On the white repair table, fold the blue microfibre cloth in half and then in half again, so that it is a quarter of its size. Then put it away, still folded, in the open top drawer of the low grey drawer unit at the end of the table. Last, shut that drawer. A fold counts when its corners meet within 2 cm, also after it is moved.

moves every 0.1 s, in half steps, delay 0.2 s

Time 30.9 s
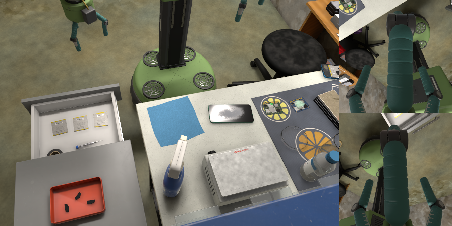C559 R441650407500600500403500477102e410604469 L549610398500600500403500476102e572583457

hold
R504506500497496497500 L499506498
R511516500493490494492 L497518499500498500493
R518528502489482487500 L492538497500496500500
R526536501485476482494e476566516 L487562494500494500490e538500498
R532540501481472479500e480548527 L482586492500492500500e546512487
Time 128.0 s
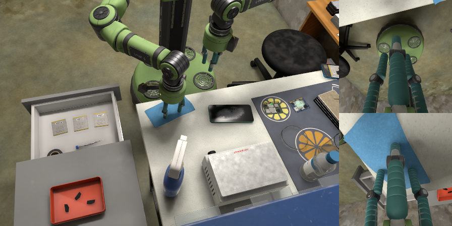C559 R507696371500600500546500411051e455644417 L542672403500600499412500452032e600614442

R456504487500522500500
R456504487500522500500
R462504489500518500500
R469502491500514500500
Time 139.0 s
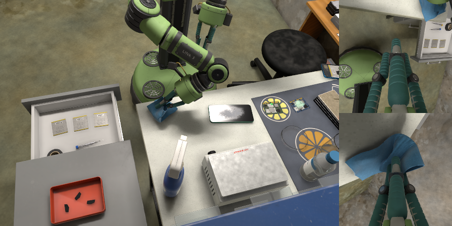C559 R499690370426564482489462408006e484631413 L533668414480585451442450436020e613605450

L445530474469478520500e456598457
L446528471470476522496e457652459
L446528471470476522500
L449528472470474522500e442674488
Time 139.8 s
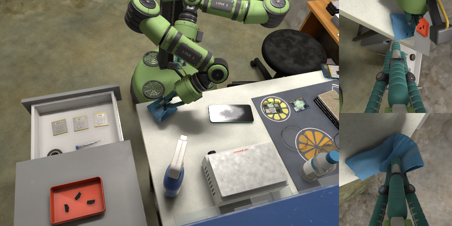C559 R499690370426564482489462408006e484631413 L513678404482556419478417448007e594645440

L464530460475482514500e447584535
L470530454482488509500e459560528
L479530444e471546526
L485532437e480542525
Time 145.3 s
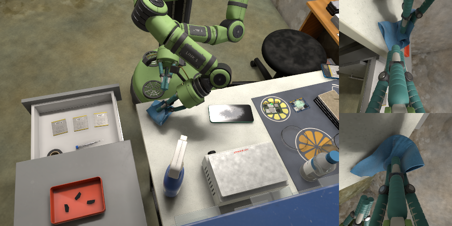C559 R500690366425565485486462408006e490631414 L503690390489528404497404473002e573690466

hold
hold
Le507492489
Le511482479
L499500498e515476471
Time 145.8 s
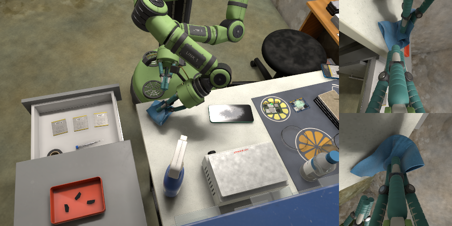C559 R500689366425564484486462409006e490631414 L503690390489528404497404473002e573690466

L495502491e502482482
L487504482e484496497
L477506468e469498503
L469508458e462490495
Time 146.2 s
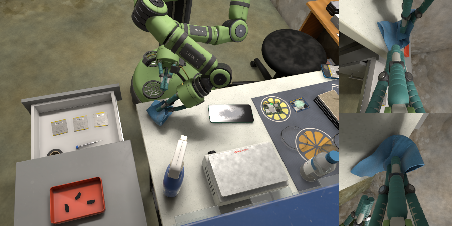C559 R500689366425564484486462409006e490631414 L503690390489527404497404473002e575687462

L472512459e468482489
L480516469e480482486
L488518481e493486488
L495518487e500488489
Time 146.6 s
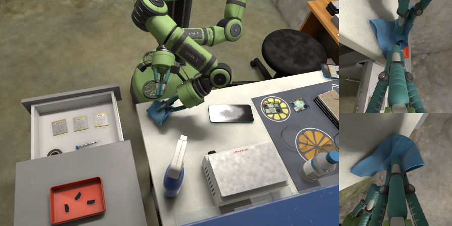C559 R500690366425564484486462409006e490631414 L498692383490528404497404473002e569686462

R498500501 L501514491
R497500503500496500500 L506508493
R495500504500494500500 L509504495e505510509
R493500505500492500500 L511502496e505514513
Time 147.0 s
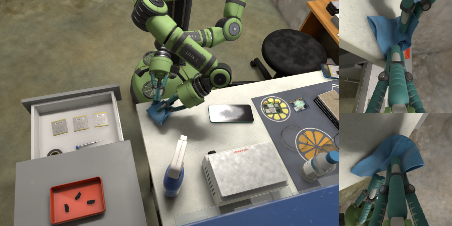C559 R500689366425564484486462409006e490631414 L496695380489527404497404473002e568683460

R493500505500492500500 L511502496500500500500e503516514
R493500505500492500500 L512502493e502512512
R493500505500494500500 L511502494
R493500505500494500500 L512502493
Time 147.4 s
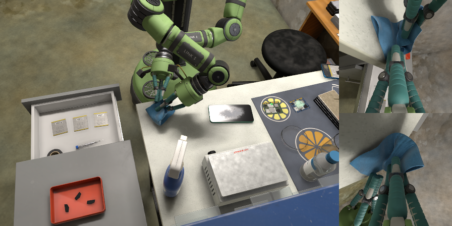C559 R499690367426564481491461408006e486629414 L498695379489527404497404473002e568685461

R493500505500492500500 L513502495
R493500505500492500500 L513502495
R494502507500492500500 L511502496
R496504506 L511502494
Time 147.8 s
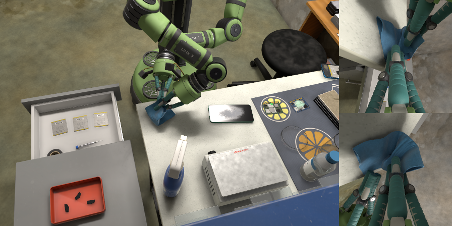C559 R498689368427564477495461408006e483628413 L500695378489527404497404473002e569686462

R499506503502496499500
R504508500
R506512500
R509512501
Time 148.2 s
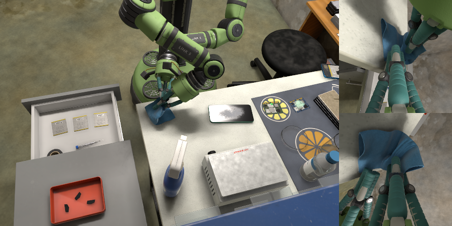C559 R497690369428564474498461408006e481627413 L502695378489527404497404473002e571686462

R506512500499500498500
R506512500
R504510499501500497500
hold
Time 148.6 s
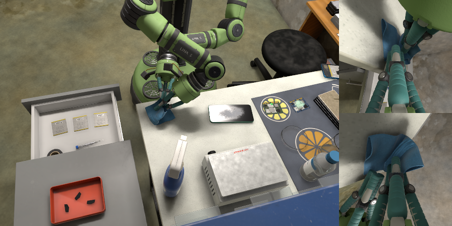C559 R499692369428565474499462408006e482629413 L502695378489527404497404473002e571686462

hold
R500500500
hold
hold
R500502500505500502500
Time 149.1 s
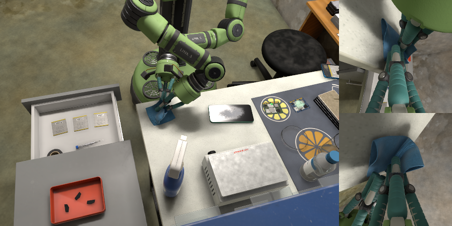C559 R499693369429566475498462407006e482629413 L502695378489527404497404473002e571686462

R502502499510500505500
R502504499515500507500
R502504499519500506500
R502506499520500507500
R502506499520500507500
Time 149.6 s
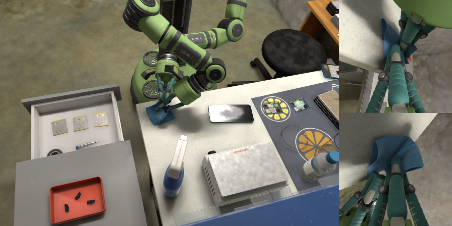C559 R499693369428565478499467405006e484630413 L502695378489527404497404473002e571686462

R503506501520500507500
R502504499520500507500
R502504499515500505500 L500500500
L501494502
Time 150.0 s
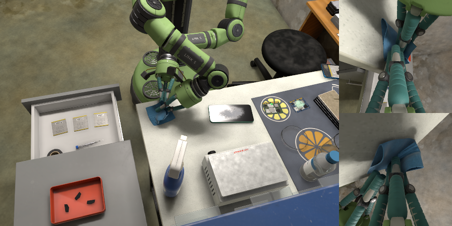C559 R499694369425564487500480402006e489633414 L502695378489527404497404473002e571686462

R500502500 L502492510
L501492519
L494490524503502501500
L484488521506506500500
